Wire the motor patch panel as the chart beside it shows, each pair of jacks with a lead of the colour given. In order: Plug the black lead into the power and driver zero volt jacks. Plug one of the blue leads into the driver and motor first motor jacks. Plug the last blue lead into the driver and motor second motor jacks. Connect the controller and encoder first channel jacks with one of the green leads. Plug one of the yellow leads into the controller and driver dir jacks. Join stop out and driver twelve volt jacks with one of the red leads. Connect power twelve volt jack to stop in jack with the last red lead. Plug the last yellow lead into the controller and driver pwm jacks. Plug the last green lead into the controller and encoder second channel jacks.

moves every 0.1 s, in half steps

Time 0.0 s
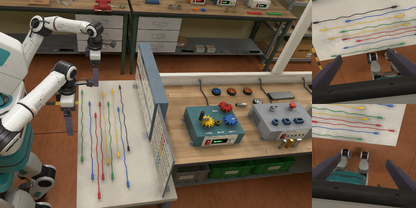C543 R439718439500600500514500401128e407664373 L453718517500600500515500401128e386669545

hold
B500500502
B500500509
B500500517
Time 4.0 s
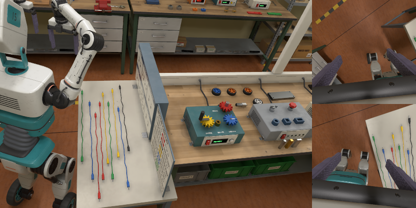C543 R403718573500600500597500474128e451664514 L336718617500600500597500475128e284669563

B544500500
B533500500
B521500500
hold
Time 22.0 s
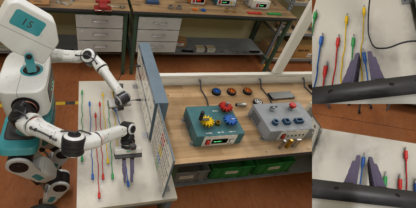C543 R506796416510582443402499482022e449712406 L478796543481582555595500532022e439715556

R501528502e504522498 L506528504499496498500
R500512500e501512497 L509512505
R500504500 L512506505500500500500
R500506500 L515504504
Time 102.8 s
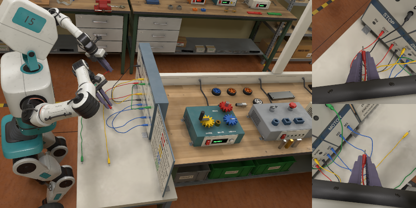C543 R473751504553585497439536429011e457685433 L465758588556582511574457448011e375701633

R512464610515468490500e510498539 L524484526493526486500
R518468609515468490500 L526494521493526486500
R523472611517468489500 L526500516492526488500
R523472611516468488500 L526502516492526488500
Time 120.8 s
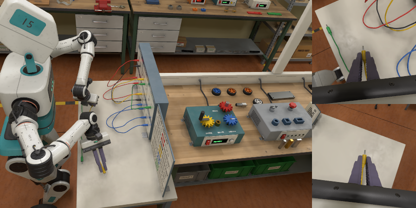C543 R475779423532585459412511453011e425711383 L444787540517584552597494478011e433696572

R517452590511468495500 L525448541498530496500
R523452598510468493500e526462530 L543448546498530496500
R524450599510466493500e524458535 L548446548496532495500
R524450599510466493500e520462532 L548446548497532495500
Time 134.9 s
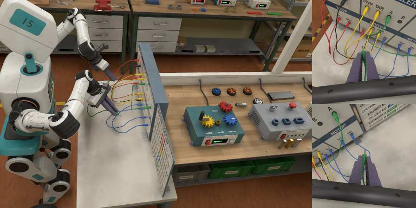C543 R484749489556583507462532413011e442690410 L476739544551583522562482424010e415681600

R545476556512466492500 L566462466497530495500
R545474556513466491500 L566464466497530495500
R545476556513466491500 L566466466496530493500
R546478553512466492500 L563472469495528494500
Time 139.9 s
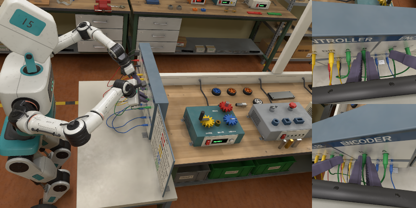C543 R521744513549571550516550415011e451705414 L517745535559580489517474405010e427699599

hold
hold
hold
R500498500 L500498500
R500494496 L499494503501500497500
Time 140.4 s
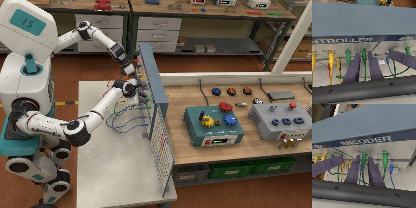C543 R521744513549571550516550415022e451705414 L517744535560579489517474405021e427699599

R488486488 L485484505
R467480478499502498500 L463476507
R445480469497502499500 L438474510
R431484463496500500500 L420482519501498502500
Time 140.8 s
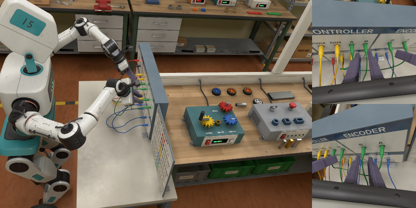C543 R512740507550571549515549414022e447703408 L507740537561579489517474405021e423696604

R425488461491498500500 L413488527502500504500
R426490458487498500500 L409490533504500505500
R432486453483498502500e467478474 L414486542504500505500
R438478446479500502500 L419480549505500506500
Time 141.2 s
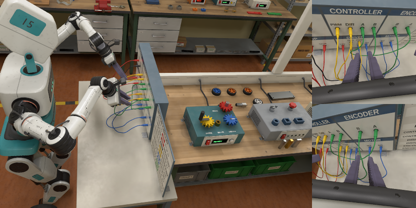C543 R496737497550576542516539410022e440700400 L488736546559580491517477404021e412694615

R441472444476500501500 L420476555505502506500e440492545
R444472445474498502500 L424474558505502506500e437494544
R449480451476498501500 L429484559504500507500
R455494462480498501500 L435498559504500507500
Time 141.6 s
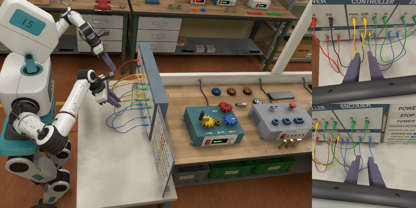C543 R484732486550582529517523404022e434695396 L471732558556582493517480403021e399694625

R465506475485500501500 L450506549504500505500
R478512486489500501500 L468512536
R488510495 L484510521502500504500
L495506507
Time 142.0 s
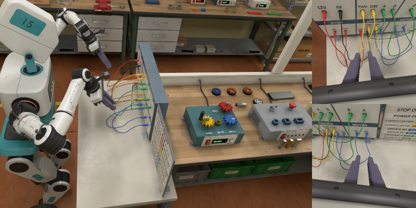C543 R480734484550583524517517403022e432695396 L465734565555583495517482403021e391698631

hold
hold
hold
hold
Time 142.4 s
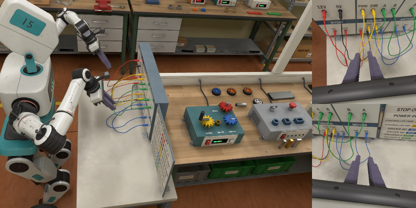C543 R480734484550584524517517403022e432695396 L465734565555584495517483403021e391698631

hold
hold
hold
hold
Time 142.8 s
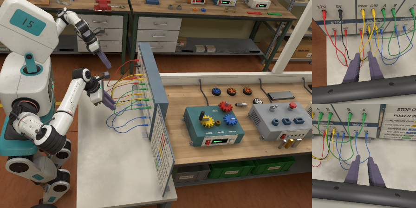C543 R480734484549584524517517403022e432695396 L465734565555584495518483403021e391698631

done
